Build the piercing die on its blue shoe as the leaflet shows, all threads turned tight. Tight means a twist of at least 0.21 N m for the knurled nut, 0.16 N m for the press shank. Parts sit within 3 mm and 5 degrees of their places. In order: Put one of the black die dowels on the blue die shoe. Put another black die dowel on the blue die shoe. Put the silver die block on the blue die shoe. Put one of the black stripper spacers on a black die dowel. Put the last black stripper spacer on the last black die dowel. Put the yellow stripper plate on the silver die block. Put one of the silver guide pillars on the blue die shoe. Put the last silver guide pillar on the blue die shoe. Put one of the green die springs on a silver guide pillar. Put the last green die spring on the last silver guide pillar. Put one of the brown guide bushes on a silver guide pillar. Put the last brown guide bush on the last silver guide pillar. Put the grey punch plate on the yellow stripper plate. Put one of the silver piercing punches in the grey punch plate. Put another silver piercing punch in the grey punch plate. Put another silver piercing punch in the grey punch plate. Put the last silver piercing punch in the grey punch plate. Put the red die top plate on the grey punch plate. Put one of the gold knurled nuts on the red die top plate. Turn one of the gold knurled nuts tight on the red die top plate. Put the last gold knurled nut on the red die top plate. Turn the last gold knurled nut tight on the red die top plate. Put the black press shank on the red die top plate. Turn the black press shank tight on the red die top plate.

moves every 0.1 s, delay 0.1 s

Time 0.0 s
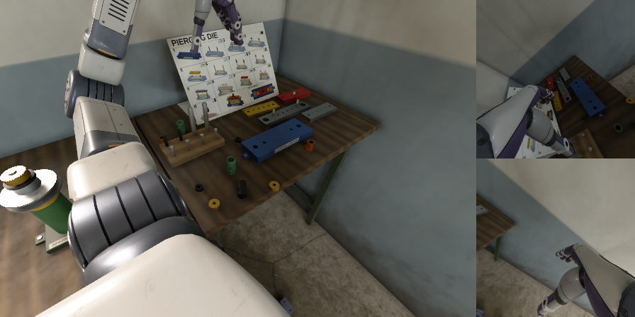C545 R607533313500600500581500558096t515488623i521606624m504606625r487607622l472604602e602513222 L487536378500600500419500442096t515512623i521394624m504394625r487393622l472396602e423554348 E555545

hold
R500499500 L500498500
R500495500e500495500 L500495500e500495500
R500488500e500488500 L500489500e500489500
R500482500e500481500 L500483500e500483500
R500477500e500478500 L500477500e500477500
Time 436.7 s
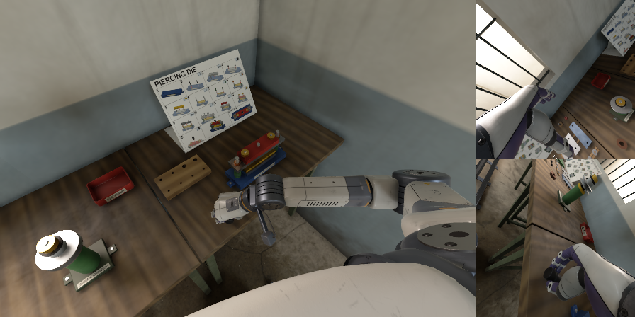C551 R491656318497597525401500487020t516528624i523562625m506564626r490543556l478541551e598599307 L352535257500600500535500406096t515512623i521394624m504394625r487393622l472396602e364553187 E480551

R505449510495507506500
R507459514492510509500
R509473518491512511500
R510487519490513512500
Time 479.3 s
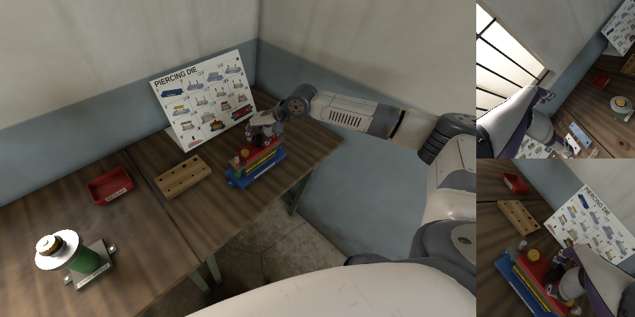C551 R517630376501600500411501546032t515523624i524570626m506570625r490540565l478539558e604572318 L352534257500600500535500406096t515512623i521394624m504394625r487393622l472396602e364553187 E480551

R500500501499453500500m501500500
R500500500500448500500
R499500500500443500500
R499500500500441500500
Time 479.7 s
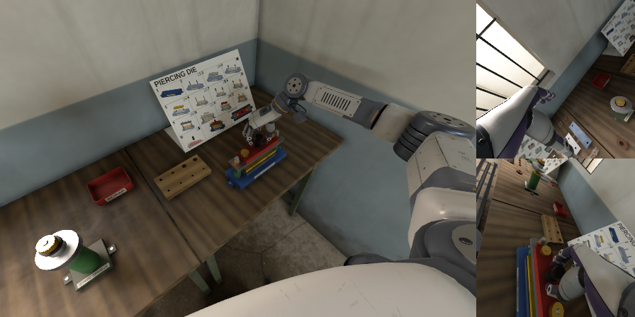C551 R517630376500600500401500484032t515523624i524570626m507570625r490540566l479539559e595575323 L352534257500600500535500406096t515512623i521394624m504394625r487393622l472396602e364553187 E480551

R499500500500446500500
R499500500500456500500e458493520
R500500500499472499500
hold
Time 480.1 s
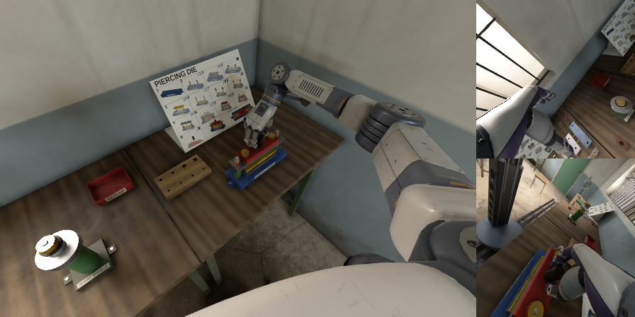C551 R516630376499600500432499427032t515523624i524570626m507570625r490540566l479539559e579575331 L352534257500600500535500406096t515512623i521394624m504394625r487393622l472396602e364553187 E480551

R501500499500496499500
hold
R501500500
Rt500505500i500493499m500495500
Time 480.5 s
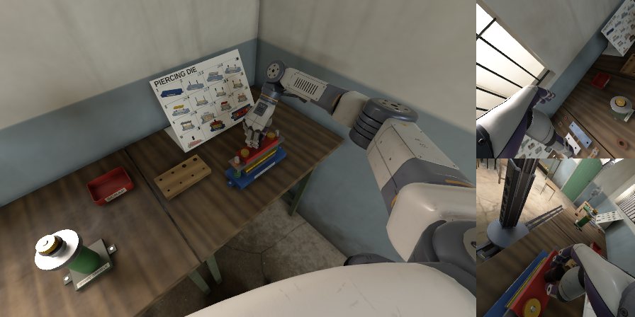C551 R516630376500600500437500422032t515523624i524570626m507570625r490540566l479539559e575574333 L352534257500600500535500406096t515512623i521394624m504394625r487393622l472396602e364553187 E480551

R500500501500501500500
R500500500500502500500t500505500i500494500m500495500
Rt500502500i500501500m500495500
R500500500500502500500t500499500i500501500m500495500
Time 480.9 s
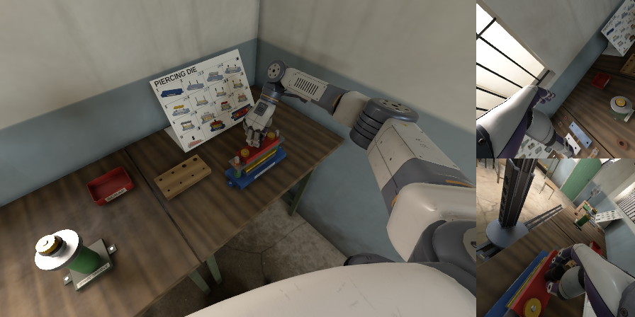C551 R517630376500600500436500423023t515527625i524565626m507565625r490540566l479539559e575574333 L352534257500600500535500406096t515512623i521394624m504394625r487393622l472396602e364553187 E480551

R500501500500502500500t500502500i499498500m499500500
R500501500500504500500t501509498i499494499m499498498r500500499l500500499
R501500500500512500500t501513497i499493499m500497498r500500497l500500497
R501500500500523500500t501511497m500496498e523499492
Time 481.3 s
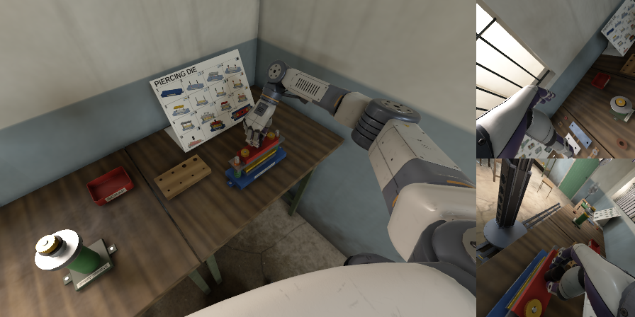C551 R517630376500600500433500426021t515528625i524564626m506564625r490540565l479539559e576574332 L352534257500600500535500406096t515512623i521394624m504394625r487393622l472396602e364553187 E480551

R501500500500539500500t502511497m500496499r500500497l501501497
R500500500500551500500i499494498r500500497
R500500500500558500500t502512497i499493498m500495499l501501498
R500500500501558500500t502514497i499492498m500494498r500500497l500500498e544491475
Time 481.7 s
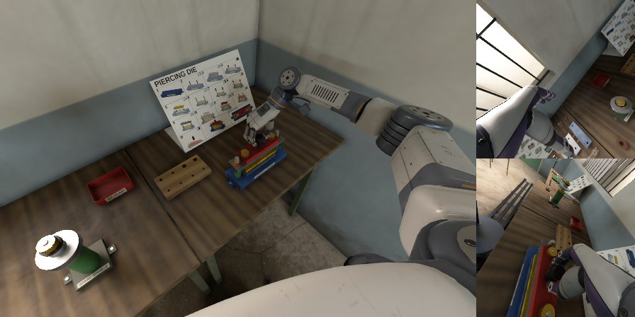C551 R517631377501600500404501471020t514529624i524564626m506564625r490540561l479540555e588574327 L352534257500600500535500406096t515512623i521394624m504394625r487393622l472396602e364553187 E480551

R500500500501553501500t503515496l500500498
R500500499501548501500i498491497r500501497l500500498
R499500499500544501500l500501498e517498487
R499500499500543500500e509508490
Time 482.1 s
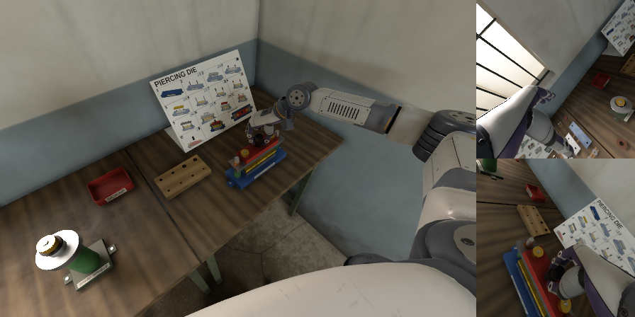C551 R517631377501600500407501538020t514529624i524564626m506563625r490540558l479540552e602571319 L352535257500600500535500406096t515512623i521394624m504394625r487393622l472396602e364553187 E480551

R499500500500543500500r500501499e502518492
R499500500501545500500
R499500500501550500500
R499500500501554500500r499501499l500501499
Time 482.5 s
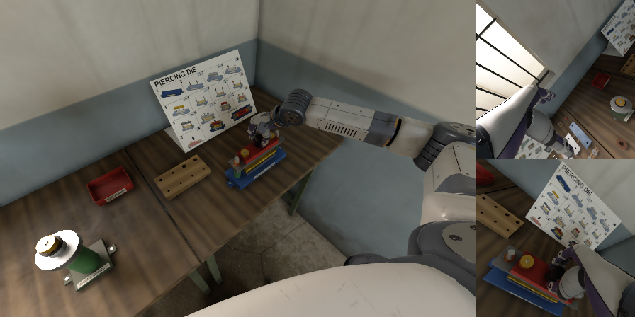C551 R517631376500600500443500582020t514529624i524564625m506563625r490541557l479541551e603576316 L352534257500600500535500406096t515512623i521394624m504394625r487393622l472396602e364553187 E480551

R499500500500558500500
R499499501500557499500
R499499501500549499500
R499499500500536499500e468512513
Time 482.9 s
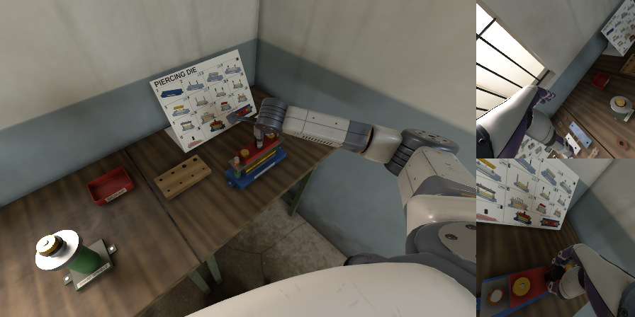C551 R517631376499600500513500599020t514529624i524564625m506563625r490542556l478542551e594584320 L352535257500600500535500406096t515512623i521394624m504394625r487393622l472396602e364553187 E480551

R499499500500520499500
hold
hold
hold
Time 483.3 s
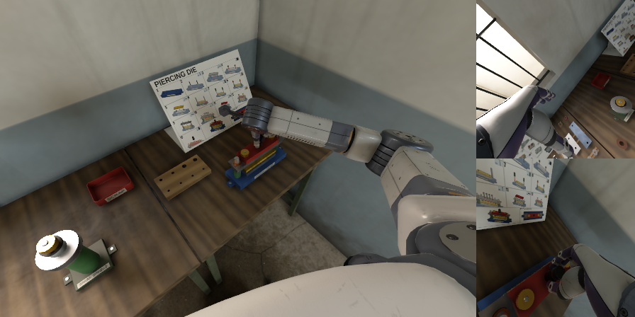C551 R517631376500600500537500593020t514529624i524563625m506563625r490542556l478542551e586587323 L352535257500600500535500406096t515512623i521394624m504394625r487393622l472396602e364553187 E480551

R499500501500496499500t504513496i499493498r500501500
R499500501500491499500t502506499i499497499m500498499
R500500500500482500500t500499500i500501500m500501500r500499500
R500500500500473500500t499498500i500502500m500503500r500499500
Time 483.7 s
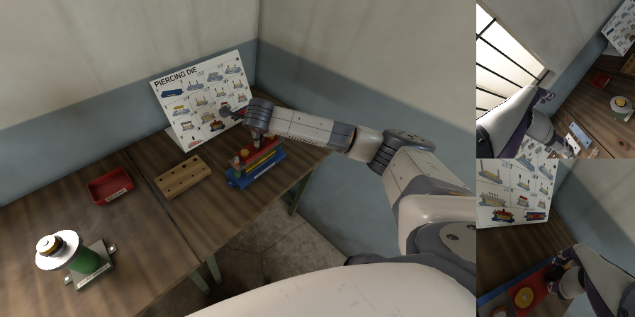C551 R517631377501600500529500596021t515528624i524564626m506563625r490543556l478542551e587587323 L352535257500600500535500406096t515512623i521394624m504394625r487393622l472396602e364553187 E480551

R500500500500460500500t499496500i500505500m500505500
R500501500499449500500t500496500i500505500m500505500r500499502l500499501
R501500500499445500500r500499506l501498505e533477486
R501500500500447501500t501499500r500499505l500498504e526474491
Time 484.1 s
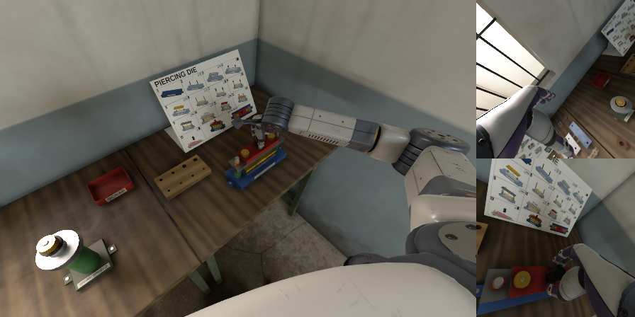C551 R516631376501600499475501597031t514523625i524569625m506569625r490541557l478541551e597582319 L352535257500600500535500406096t515512623i521394624m504394625r487393622l472396602e364553187 E480551

R501499500500450501500l501498505
R501500500500454501500r500500502l500499504
R500500501500456501500r500500502l501500504
R500500501500456501500r500500502l500500502
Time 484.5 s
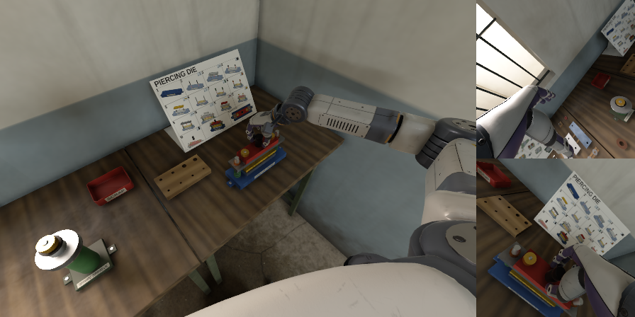C551 R517631376501600500422501562032t515523625i524570626m506570625r490540562l478539558e604574317 L352534257500600500535500406096t515512623i521394624m504394625r487393622l472396602e364553187 E480551

R500500501499455501500r500500502l500500501
R500500500499452501500r500500502
R500501500499447500500r500500502
R499500500500443500500
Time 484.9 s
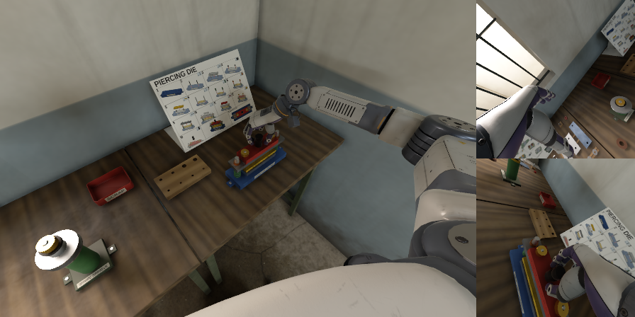C551 R517631377501600500400501506032t515523625i524570626m506570625r490540565l478539559e599575320 L352534257500600500535500406096t515512623i521394624m504394625r487393622l472396602e364553187 E480551

R499500500500442500500
R499499500500445500500e451496525
R500499500500454500500
R501499500500468499500e469490515
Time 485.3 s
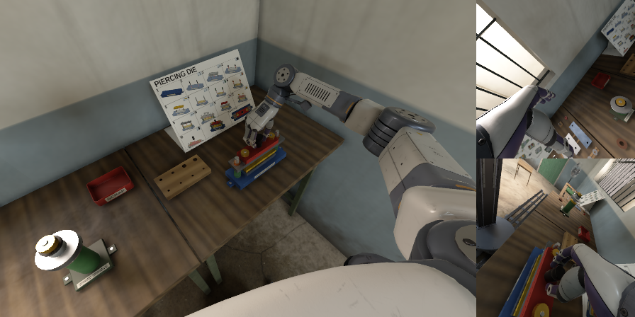C551 R516631376499600500422500438032t515523625i524570626m506570625r490540566l478539559e583577329 L352534257500600500535500406096t515512623i521394624m504394625r487393622l472396602e364553187 E480551

R501500499499483499500
hold
hold
hold
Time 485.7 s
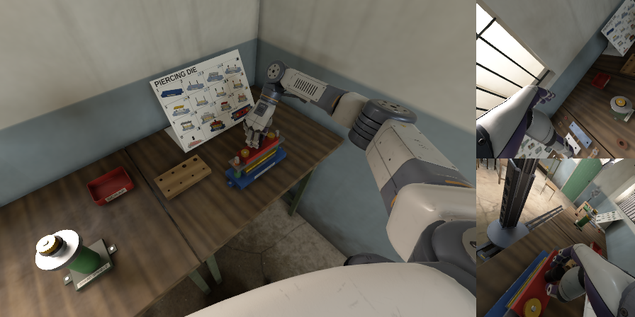C551 R517631376500600500437499422032t515523625i524570626m506570625r490540566l478539559e574575333 L352535257500600500535500406096t515512623i521394624m504394625r487393622l472396602e364553187 E480551

R500501500501501500500t500506500i500495500m500495500
R499501500501502500500
R500500500t500506500i500494500m500495500
R500500500500502500500t501500500i500494500m500495500
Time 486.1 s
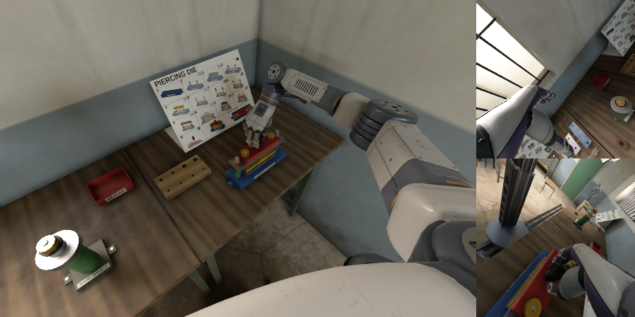C551 R517631376500600500436500423024t515527625i524566626m506566625r490540566l478539559e575575332 L352535257500600500535500406096t515512623i521394624m504394625r487393622l472396602e364553187 E480551

R500500500500502500500i500499500m500495500
R500500500500504500500t501505499i499498499m500499499
R501500501500511500500t501512497i499496498m500498498r500500498l501500499
R501500501500521500500t501516496i499493498m500496498r500500497l501501497
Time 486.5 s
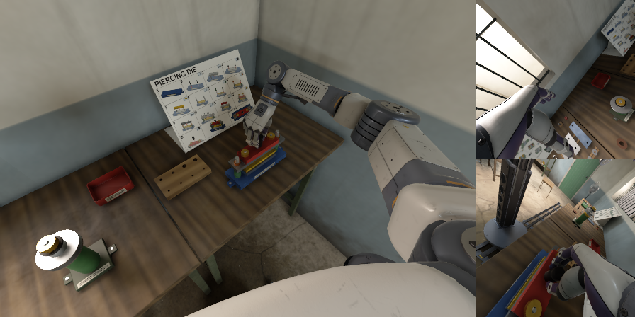C551 R517631376500600500433500426022t515527625i524564626m506564625r490540566l478539559e576575332 L352535257500600500535500406096t515512623i521394624m504394625r487393622l472396602e364553187 E480551

R501500500500537500500t501512497i499494498r500500497
R500500500500550500500t501510498r500500497l501500497e546499478
R500500500500557500500r500500497l500500498
R500500500500558500500t502512497i499493498m499495498r500500497l500500498
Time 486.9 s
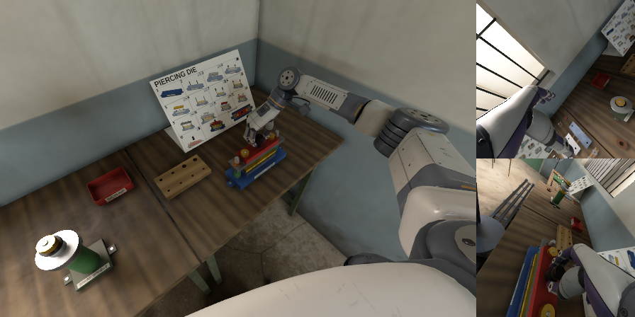C551 R517631377501600500405501469020t514529624i524564625m507564625r490540562l479540556e587576327 L352535257500600500535500406096t515512623i521394624m504394625r487393622l472396602e364553187 E480551

R500500500501553501500t503514496i499492498m499494498r500500497l500500498
R500499500501548501500r500501497l500501498
R499499500501544501500t503514496l500501498
R499500499500543500500r500501498l500501498e510503491
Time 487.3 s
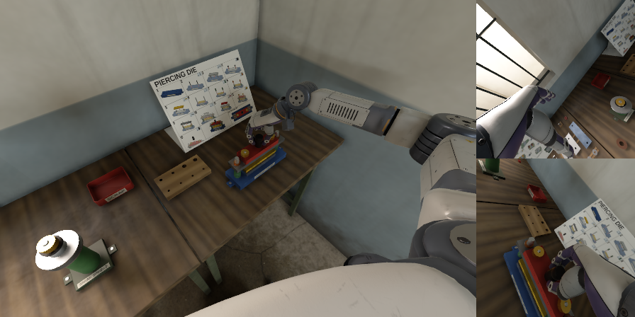C551 R517631377501600500407501536019t514529624i524564625m506563625r490541558l479540553e601573319 L352535257500600500535500406096t515512623i521394624m504394625r487393622l472396602e364553187 E480551

R499500500500543500500
R499500500500545500500
R499499500501549500500r499501499l500501499
R499500500501552500500
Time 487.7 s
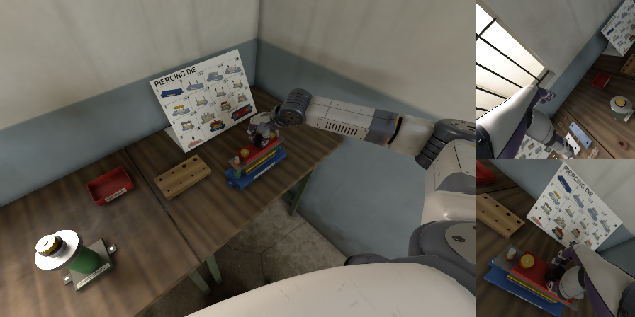C551 R517631376501600500442501581019t514529624i524564625m506563625r490541557l478541551e603574317 L352534257500600500535500406096t515512623i521394624m504394625r487393622l472396602e364553187 E480551

R499500501500556500500
R499499501500557500500
R499499501500550500500
R499499501500539499500
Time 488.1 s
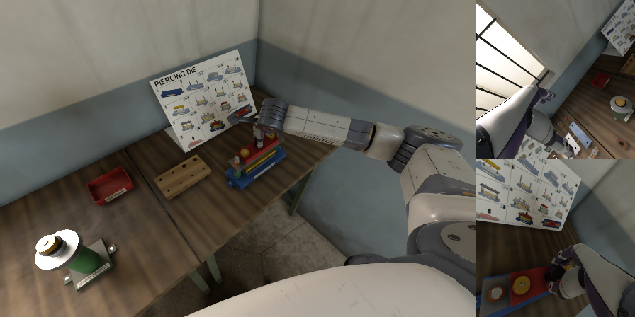C551 R517631376499600500510500600019t514529624i524563625m506563625r490542556l478542551e595582321 L352534257500600500535500406096t515512623i521394624m504394625r487393622l472396602e364553188 E480551

R500499500500523499500
R500499500
hold
Rt505515496r500501500
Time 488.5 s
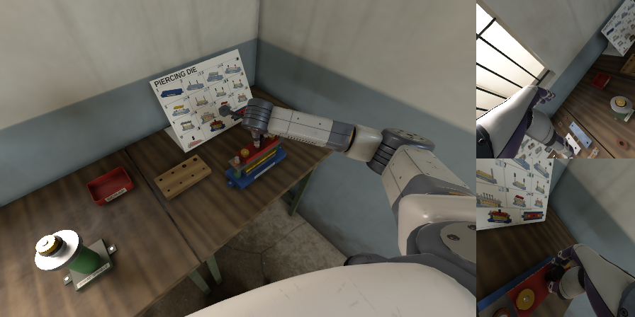C551 R517631376500600501536499593019t513529624i524563625m506563625r490542556l478542551e586586323 L352534257500600500535500406096t515512623i521394624m504394625r487393622l472396602e364553187 E480551

hold
R500500500499498499500t502508498i499496499m500497499
R500500500499494499500t499500500i500499500m500501500r500499500
R500500500499487500500t499498500i500502500m500502500
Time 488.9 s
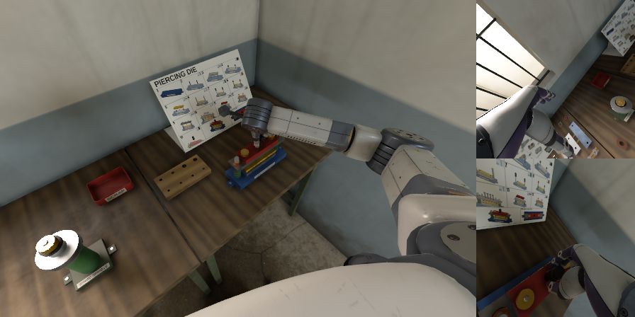C551 R517631376500600500535500594020t514528624i524564625m506563625r490543556l478542551e586586323 L352534257500600500535500406096t515512623i521394624m504394625r487393622l472396602e364553187 E480551

R500500500500478500500t500496500i500504500m500504500
R500501500500466500500t501496500i500506500m500506500r500499502l500499501
R501501500500454500500t501496500r500501504l501497503e534481486
R501501500499447500500t501499500r500499505l500499504
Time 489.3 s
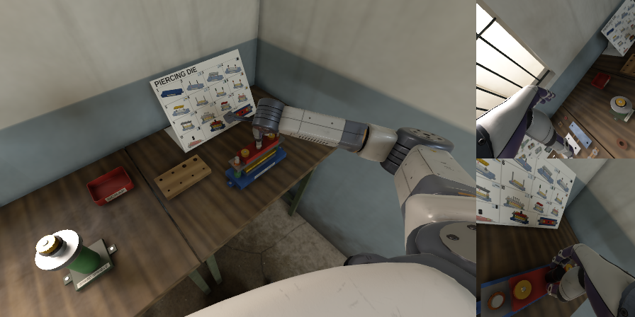C551 R516631377501600500502500600030t514524625i524569626m506569625r490541557l478541551e592584321 L352535257500600500535500406096t515512623i521394624m504394625r487393622l472396602e364553187 E480551

R501500500500446500500l501498504
R500500499500449501500t501501500i499500500m501500500r500500502l501499505e519478493
R500500500500452501500r500500502
R500499501499455501500r500500502l500501503
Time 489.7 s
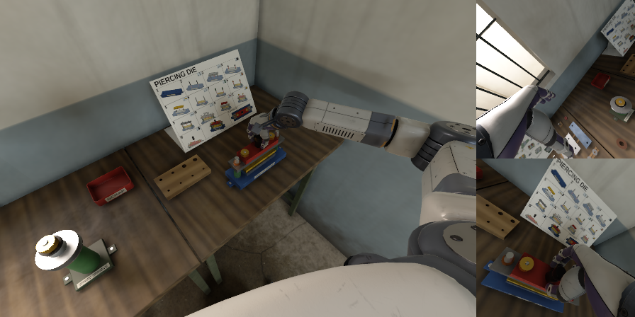C551 R516631376501600500437501578032t515523625i524570626m506570625r490541562l479539557e603576317 L352534257500600500535500406096t515512623i521394624m504394625r487393622l472396602e364553187 E480551

R501500501499456501500r500500502l500500502
R500499501500456501500r500500502
R500500501500456501500r500500502
R500500500500452500500
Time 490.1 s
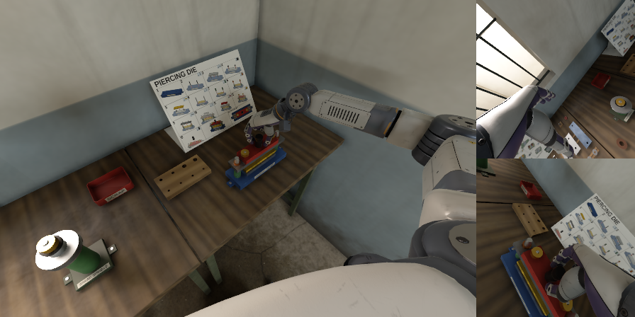C551 R517631377501600500405501530032t515523625i523570626m507570625r490541565l479539560e602573318 L352535257500600500535500406096t515512623i521394624m504394625r487393622l472396602e364553187 E480551

R499500500499446500500
R499500500499442500500
R499500500500442500500
R500500500500449500500e454495523
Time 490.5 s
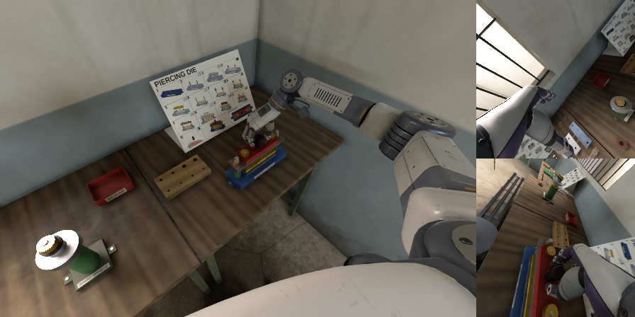C551 R517631377500600500408500461032t515523625i523570626m507570625r490541566l479539560e590577325 L352535257500600500535500406096t515512623i521394624m504394625r487393622l472396602e364553187 E480551

R500500500500459500500
R501499500499475499500
R500500499500489499500
R501500500
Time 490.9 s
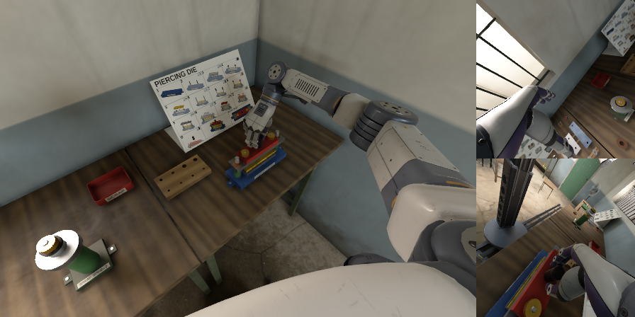C551 R517631377499600500436499423032t515523625i523570626m507570625r490541566l479539560e575575332 L352535257500600500535500406096t515512623i521394624m504394625r487393622l472396602e364553187 E480551

hold
hold
hold
Rt500504500i500496500m500496500
R500500500500501499500t500506500i500495500m500495500
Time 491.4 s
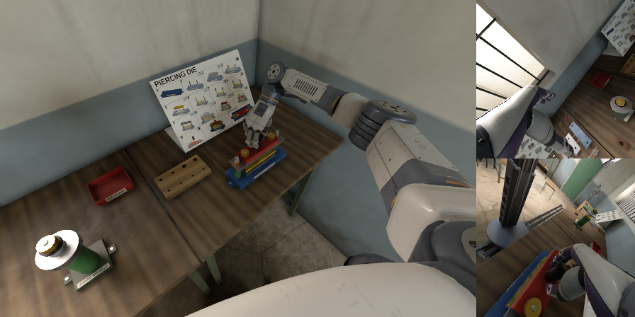C551 R517631377500600500436500423031t515524625i523570626m507570625r490541566l479539560e575575333 L352534257500600500535500406096t515512623i521394624m504394625r487393622l472396602e364553187 E480551

R500500500500502499500i500494500m500495500
R500500500500502500500t500505500i500494500m500495500
R500501500500502500500t500500499i500499500m500495500
R500501500500503500500t500503499i500497499m500499499e504497499
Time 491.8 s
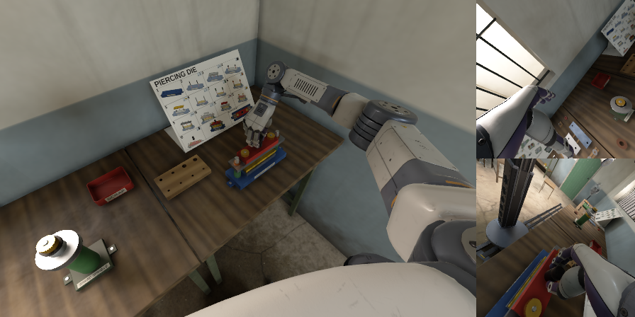C551 R517631377500600500435500424022t515528625i524565626m507564626r490541566l479539560e575575332 L352534257500600500535500406096t515512623i521394624m504394625r487393622l472396602e364553187 E480551

R500501500500511500500t501509497i499495498m499497498r500500499l500501499
R501500500500521500500t501515497i499493498m499496498r500500497l501500497
R501500500500537500500m500495498l501501497
R500500500500551500500t502514497i499493498r500500497
